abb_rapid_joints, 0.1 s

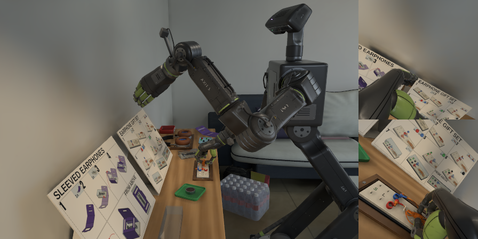R joints 6 17 -50 116 -22 -73 50, 402 -37 15, 23 2 -97, 97 8 23, 2, tips 17 34 106, 18 59 109, 7 44 64, -10 42 57, -22 41 52. L joints 59 52 -15 97 75 -86 86, 553 290 433, 26 -84 -48, -81 -46 36, 96, tips 15 12 123, 21 -106 124, 4 -106 125, -13 -107 122, -28 -104 102. Torso joints 424. Base. Camera 310 1217 567, 15 -96 -25, -99 -15 -3
T_ROB_R: MoveAbsJ [6.2,16.7,-49.7,115.7,-21.9,-72.6,50.3], vmax, fine, tool0;
T_ROB_R: g_MoveTo 2.5;
T_ROB_R: Set_thumb [17.2,33.8,105.7];
T_ROB_R: Set_index [18.4,58.5,108.5];
T_ROB_R: Set_middle [6.7,44.0,64.2];
T_ROB_R: Set_ring [-10.4,42.4,57.4];
T_ROB_R: Set_little [-21.9,41.3,52.2];
T_ROB_L: MoveAbsJ [58.8,52.4,-15.0,97.3,75.2,-86.1,85.7], vmax, fine, tool0;
T_ROB_L: g_MoveTo 96.0;
T_ROB_L: Set_thumb [15.0,12.0,123.1];
T_ROB_L: Set_index [21.1,-105.6,124.2];
T_ROB_L: Set_middle [4.0,-106.2,125.3];
T_ROB_L: Set_ring [-12.6,-106.9,121.5];
T_ROB_L: Set_little [-28.1,-104.4,102.2];
Set_torso [424.5];
Set_base [0.0,0.0,0.0];

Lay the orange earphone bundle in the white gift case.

T_ROB_R: MoveAbsJ [6.2,16.9,-49.8,115.6,-22.1,-72.1,50.3], vmax, fine, tool0;
T_ROB_R: g_MoveTo 0.0;
T_ROB_R: Set_thumb [17.0,36.2,104.6];
T_ROB_R: Set_index [19.3,53.3,105.7];
T_ROB_R: Set_middle [6.6,44.0,64.1];
T_ROB_R: Set_ring [-10.5,42.6,57.4];
T_ROB_R: Set_little [-21.5,41.3,52.1];
Set_base [0.1,0.1,0.0];
